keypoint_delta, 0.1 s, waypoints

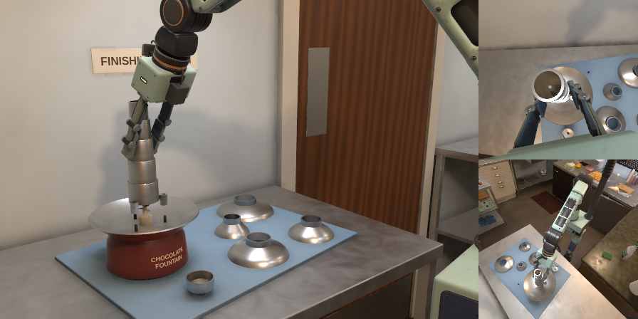R -195 182 877, -38 87 31, 62 -1 79, 48. Base. Camera 444, 0 24 97, 100 1 0

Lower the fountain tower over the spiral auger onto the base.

R500512500506500508494500492 B500500500
